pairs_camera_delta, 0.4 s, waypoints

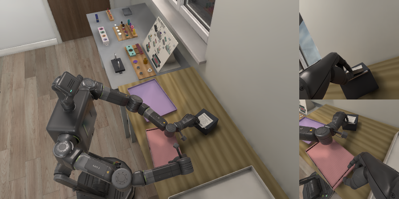R 133 351 1331, -56 34 75, 74 -20 64, 18, tips 15 24 124, 15 70 125, 6 43 75, -10 40 66, -21 39 60. L 324 158 1566, 70 21 68, -49 83 25, 0, tips 15 -41 123, 17 -52 124, 7 -44 67, -9 -40 59, -21 -39 53. Base. Camera 2304, -2 -65 -76

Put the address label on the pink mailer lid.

R: position x=+0 y=+0 z=+0 rotation rx=+0.0 ry=+0.6 rz=-0.1 grip=+1 thumb thumb_x=+0 thumb_y=-1 thumb_z=+0 index index_x=-1 index_y=+0 index_z=+0 middle middle_x=+0 middle_y=+0 middle_z=+0 ring ring_x=+0 ring_y=-1 ring_z=+0 little little_x=+0 little_y=+0 little_z=+0 | L: position x=-11 y=-31 z=-48 rotation rx=-0.1 ry=+0.0 rz=+0.0 thumb thumb_x=+1 thumb_y=-8 thumb_z=-3 index index_x=+1 index_y=+8 index_z=-3 middle middle_x=+0 middle_y=+0 middle_z=-4 ring ring_x=-1 ring_y=-2 ring_z=-3 little little_x=+0 little_y=-1 little_z=-1 | base forward=+0 left=+0 turn_left=+0.0
